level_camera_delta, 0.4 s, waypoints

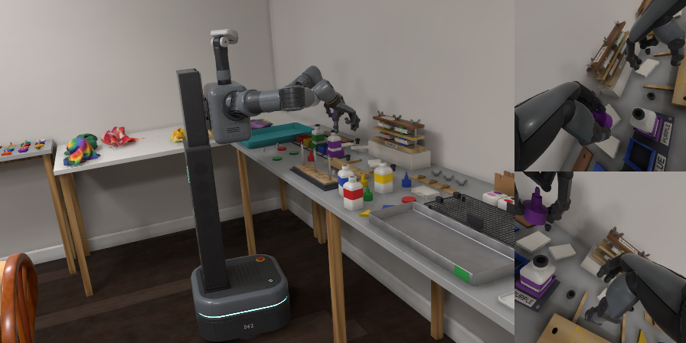R 349 507 2185, -1 100 2, 95 0 31, 66, tips 16 5 124, 27 87 125, 6 88 125, -13 40 66. L 332 473 2369, 0 100 0, -96 0 28, 28, tips 17 -25 124, 26 -69 125, 6 -70 125, -14 -43 57. Base. Camera 669, -3 29 96, 100 10 0

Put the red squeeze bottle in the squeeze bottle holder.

R515503382499533501501t500500500i500500500m500500500r500500499 L484525452500489500485t501490498i500506499m500505498r500500500 B500500500
